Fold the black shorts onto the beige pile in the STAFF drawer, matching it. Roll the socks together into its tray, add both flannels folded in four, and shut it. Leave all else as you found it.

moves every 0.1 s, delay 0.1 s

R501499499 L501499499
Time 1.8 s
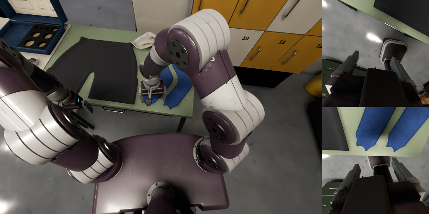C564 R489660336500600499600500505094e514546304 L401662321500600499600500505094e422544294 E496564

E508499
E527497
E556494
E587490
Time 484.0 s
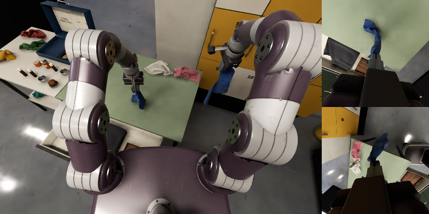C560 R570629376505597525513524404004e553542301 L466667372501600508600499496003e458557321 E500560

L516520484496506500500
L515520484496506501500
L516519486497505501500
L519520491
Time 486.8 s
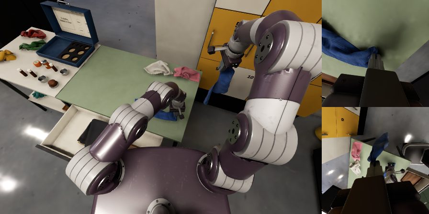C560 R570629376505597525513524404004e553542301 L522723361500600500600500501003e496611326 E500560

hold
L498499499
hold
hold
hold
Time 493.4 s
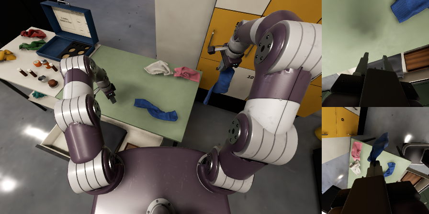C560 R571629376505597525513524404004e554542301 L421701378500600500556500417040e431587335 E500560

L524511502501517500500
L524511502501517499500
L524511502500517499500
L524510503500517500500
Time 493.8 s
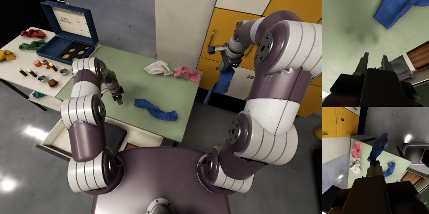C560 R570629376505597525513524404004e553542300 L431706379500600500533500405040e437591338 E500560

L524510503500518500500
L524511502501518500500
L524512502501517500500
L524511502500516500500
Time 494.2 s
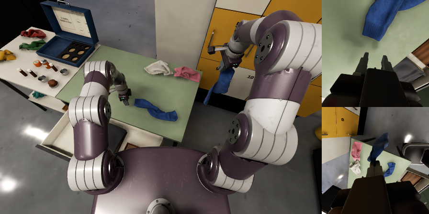C560 R570629376505597525513524404004e553542300 L442712380500600500505500400040e444596339 E500560

L524511502500517500500
L523511503501516500500
L516513501501510499500
L509514500
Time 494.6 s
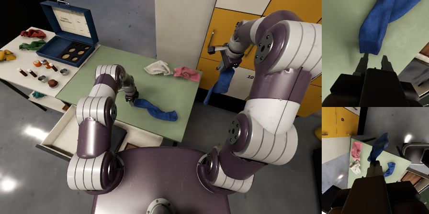C560 R570629376505597525513524404004e553542300 L452717382500600500481500402040e451602340 E500560

L506515500
L505514500
L503511500
L501507499
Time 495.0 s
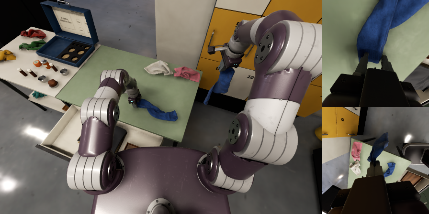C560 R570629376505597525513524404004e553542300 L455724382500600500480500402040e453608341 E500560

hold
L500501498
hold
hold
L499501498499500500492
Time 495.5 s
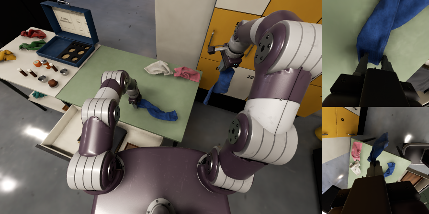C560 R570629376505597525513524404004e553542301 L455725382500600501480501402040e453610341 E500560

hold
hold
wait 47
L500501497499500500490
L500501497499500500490
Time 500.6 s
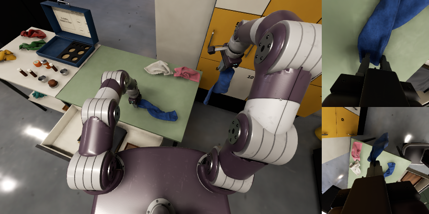C560 R570629376505597525513524404004e553542301 L455725382500600501480501402032e453610341 E500560

hold
hold
L499501498500499500493
hold
hold
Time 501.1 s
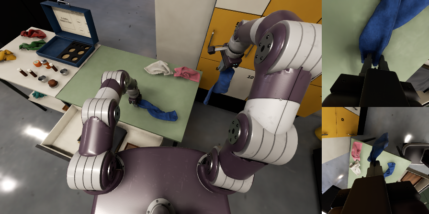C560 R570629376505597525513524404004e553542301 L455725382500600501481501402021e453610341 E500560

hold
L499501497499500500493
hold
hold
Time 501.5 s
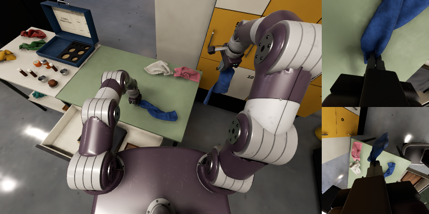C560 R570629376505597525513524404004e553542301 L455725382500600500481501402007e453610341 E500560

L499502497500500500495
hold
hold
hold
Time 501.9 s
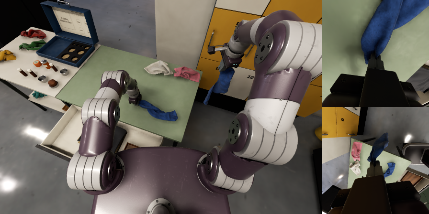C560 R570629376505597525513524404004e553542301 L455725383500600501481501402004e453610341 E500560

L503490497
L506479496
L507473498
Re500501501 L507472497e505474501
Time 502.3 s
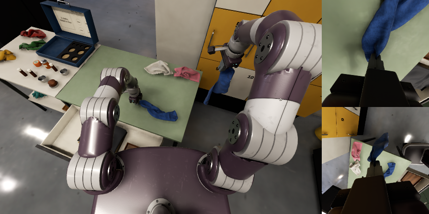C560 R570629376505597525513524404004e553542300 L457719382500600501481501402004e454606340 E500560

R500499498 L508472497
L508474499500501500500
L510477506502504500500
L513480512505506500500
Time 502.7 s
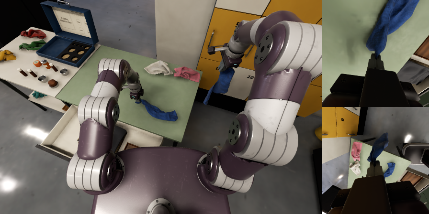C560 R570629376505597525513524404004e553542300 L460708382500600502480502402004e456594340 E500560

L514481515507507501500
L514482515508507501500
L514482515508508500500
L513484515508508500500
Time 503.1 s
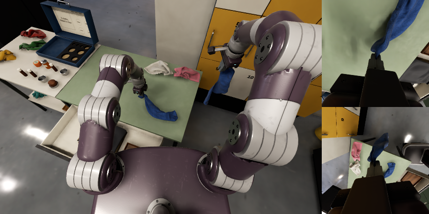C560 R570629376505597525513524404004e553542300 L467700389500599512469511406004e460588338 E500560

L507497517509507501500
L501511519509507502500
L498517520509507502500
L498518520510507502500
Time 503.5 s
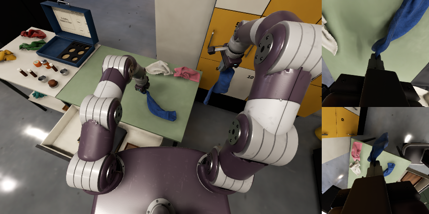C560 R570629376505597525513524404004e553542300 L470700397500597524458522412004e462590338 E500560

L498518520510507502500
L497517519510507502500
L494518514
L491519510
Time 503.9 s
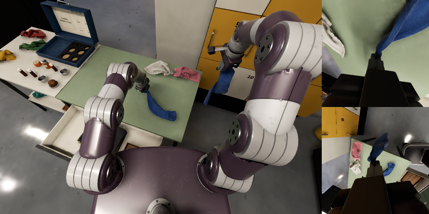C560 R570629375505597525513524404004e553542300 L469709406501593536449532420004e462599340 E500560

L488520508501500500500
L488520508
L489519508
L490517507
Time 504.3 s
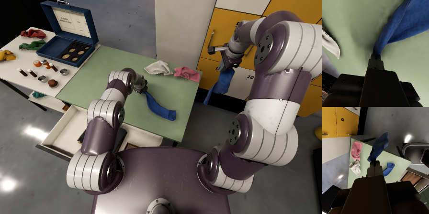C560 R571629375505597525513524404004e553542300 L465718410501593537449532420004e459611341 E500560

L493511503
L497503500
hold
hold
hold
